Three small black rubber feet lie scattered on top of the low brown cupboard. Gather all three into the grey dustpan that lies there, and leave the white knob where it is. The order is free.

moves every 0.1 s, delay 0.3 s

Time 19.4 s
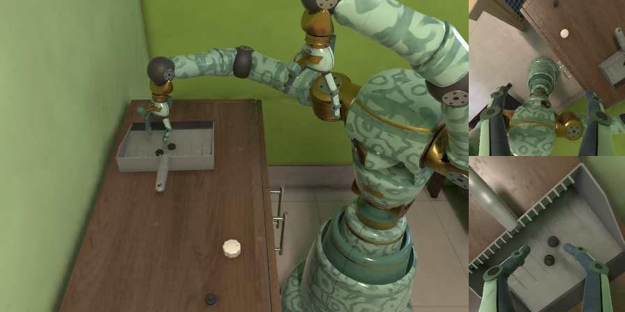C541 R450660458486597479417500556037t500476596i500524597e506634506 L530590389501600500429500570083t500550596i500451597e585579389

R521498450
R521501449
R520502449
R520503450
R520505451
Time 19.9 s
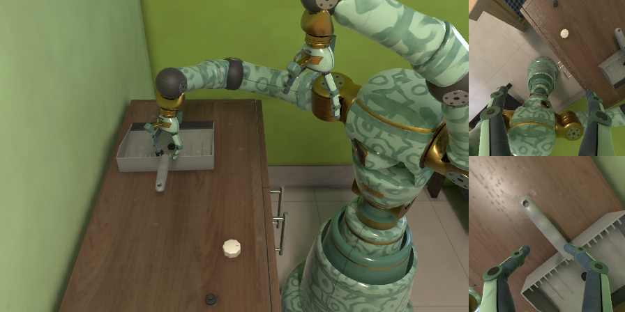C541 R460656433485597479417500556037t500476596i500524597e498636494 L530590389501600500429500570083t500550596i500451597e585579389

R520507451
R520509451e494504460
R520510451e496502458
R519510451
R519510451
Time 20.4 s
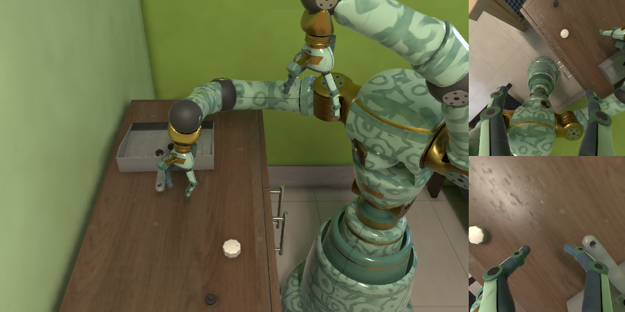C541 R471660406486597479418500557037t500476596i500524597e492640474 L530590389501600500429500570083t500550596i500451597e585579389

R520510451
R520510451
R519509452
R517508458
R515507465
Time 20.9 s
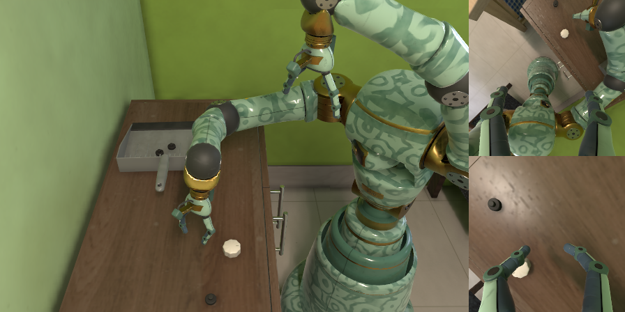C541 R481666379486597479417500556037t500476596i500524597e493642451 L530590389501600500429500570083t500550596i500451597e585579389

R512505473
R509503480
R506502488
R504501494
hold
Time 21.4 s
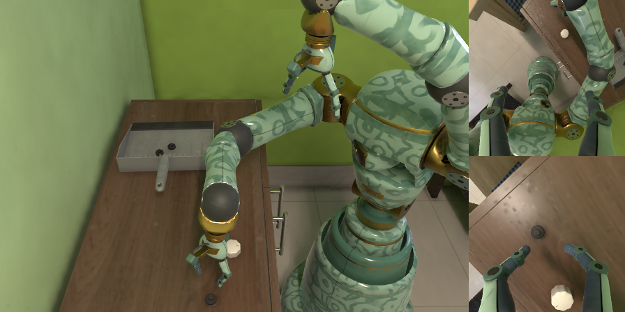C541 R488670360486597479418500557037t500476596i500524597e500643431 L530590389501600500429500570083t500550596i500451597e585579389

hold
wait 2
R500506498t500501500i500499500
R499514495t500506499i500492499
R498516495t500501500i500499500
R499515496t500506499i500491499e504503496
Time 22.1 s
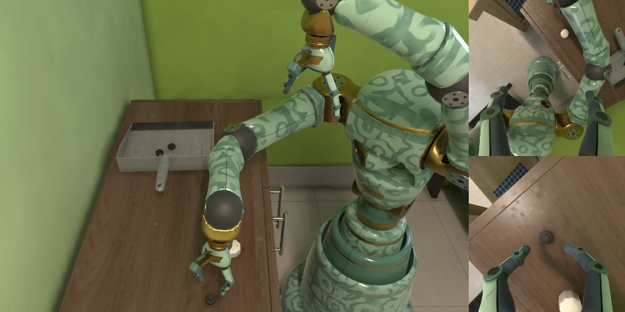C541 R489670357485597479417500556037t500476596i500524597e502643428 L530590389501600500429500570083t500550596i500451597e585579389

R500511498t500498501i500502501
R501506500
hold
R501500501
Ri500502500
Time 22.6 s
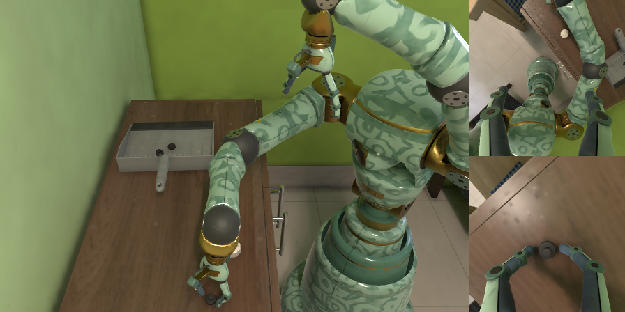C541 R488678355486597479418500557028t500480596i500519596e503645426 L530590389501600500429500570083t500550596i500451597e585579389

Ri500503500
Rt500506500i500496500
R501499501
hold
Rt500505499i500495500
Rt500504499i500496499
hold
Rt500503499i500497499
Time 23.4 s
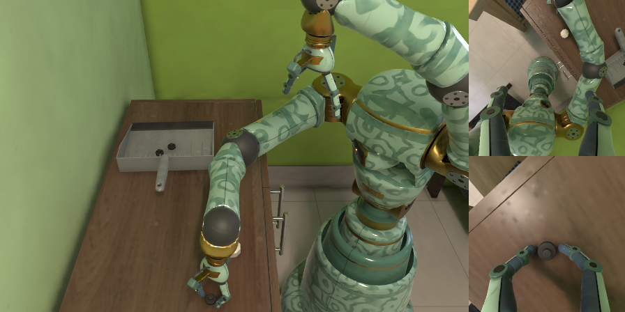C541 R488679355486597479418500557024t500482597i500517597e503645426 L530590389501600500429500570083t500550596i500451597e585579389

hold
hold
R501492500
R502486501
R503481502
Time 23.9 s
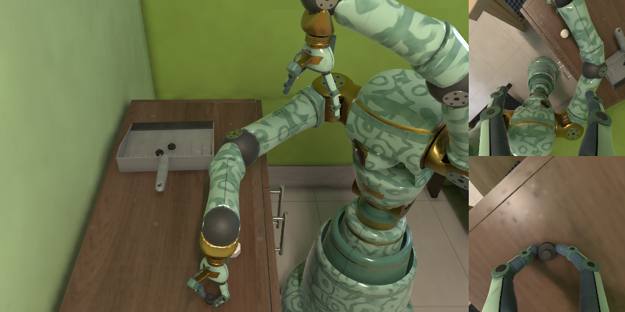C541 R488679355486597479418500557018t500485596i500515596e503645426 L530590389501600500429500570083t500550596i500451597e585579389

R503479503
R502486503
hold
R501498500
hold
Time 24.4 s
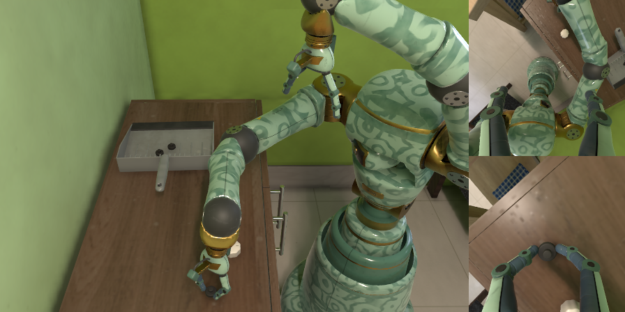C541 R489672355485597479417500556018t500486596i500515596e503642426 L530590389501600500429500570083t500550596i500451597e585579389

R502499501
hold
hold
R499497512
R497495524
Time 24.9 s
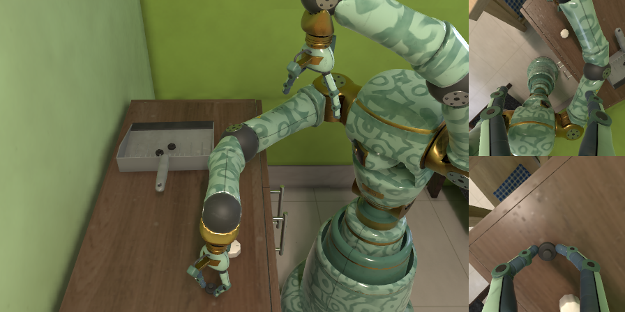C541 R489670355486597479417500556018t500486596i500515596e503641426 L530590389501600500429500570083t500550596i500451597e585579389

R494493536
R493491544
R492490548
R492490550e488499546
R492490551t500501500e491497547
